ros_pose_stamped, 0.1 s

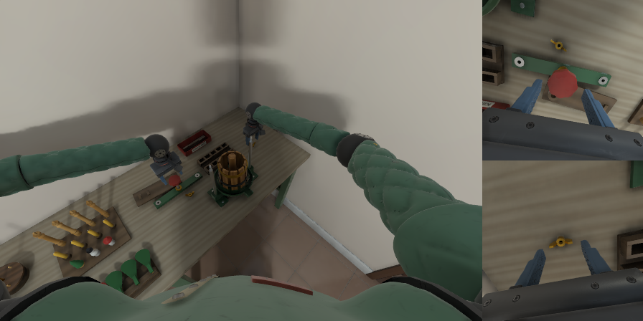R 911 -63 51, 0 0 -100, -69 73 0, 62. L 610 313 128, 0 0 -100, -69 73 0, 69. Base. Head 0 52. Camera 141 4 861, 61 0 -79, 0 -100 0
right_pose: {position: {x: 0.9113, y: -0.0634, z: 0.0505}, orientation: {x: -0.369, y: 0.929, z: -0.002, w: 0.001}}
right_gripper: {position: 0.0618}
left_pose: {position: {x: 0.6096, y: 0.3128, z: 0.1282}, orientation: {x: -0.370, y: 0.929, z: 0.000, w: 0.001}}
left_gripper: {position: 0.0688}
base: {forward: 0.0000, left: 0.0000, turn_left: 0.000}
head: {pan: 0.001, tilt: 0.906}

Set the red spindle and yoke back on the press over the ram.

right_pose: {position: {x: 0.9114, y: -0.0650, z: 0.0508}, orientation: {x: -0.369, y: 0.929, z: -0.002, w: 0.001}}
left_pose: {position: {x: 0.6106, y: 0.3107, z: 0.1285}, orientation: {x: -0.370, y: 0.929, z: 0.000, w: 0.001}}
base: {forward: 0.0000, left: 0.0000, turn_left: -0.001}
head: {pan: 0.000, tilt: 0.904}
